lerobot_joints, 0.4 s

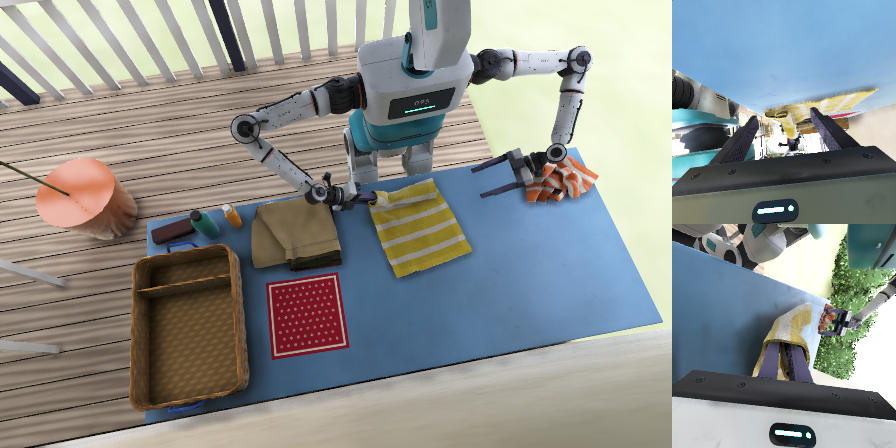R joints 108 82 -145 124 -28 34 165, 301 -152 61, 4 87 -50, 2 50 87, 14. L joints 62 86 -92 109 148 -58 -106, 320 227 61, -5 -87 -50, 100 -6 0, 96. Torso joints 329. Base. Camera 850 -400 1296, -37 6 -93, 22 98 -3
{"right_j1.pos": 107.7, "right_j2.pos": 82.0, "right_j3.pos": -145.3, "right_j4.pos": 124.1, "right_j5.pos": -28.3, "right_j6.pos": 34.4, "right_j7.pos": 165.4, "right_grip.pos": 11, "left_j1.pos": 61.8, "left_j2.pos": 86.0, "left_j3.pos": -92.0, "left_j4.pos": 109.0, "left_j5.pos": 147.6, "left_j6.pos": -57.8, "left_j7.pos": -105.8, "left_grip.pos": 75, "t1.pos": 329.3, "forward.pos": 0.0, "left.pos": 0.0, "turn_left.pos": 0.0}

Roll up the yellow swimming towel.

{"right_j1.pos": 107.7, "right_j2.pos": 82.1, "right_j3.pos": -145.3, "right_j4.pos": 124.1, "right_j5.pos": -28.4, "right_j6.pos": 34.5, "right_j7.pos": 165.4, "right_grip.pos": 11, "left_j1.pos": 61.0, "left_j2.pos": 86.0, "left_j3.pos": -91.9, "left_j4.pos": 114.7, "left_j5.pos": 145.8, "left_j6.pos": -51.6, "left_j7.pos": -102.1, "left_grip.pos": 75, "t1.pos": 329.3, "forward.pos": 0.0, "left.pos": 0.0, "turn_left.pos": 0.0}
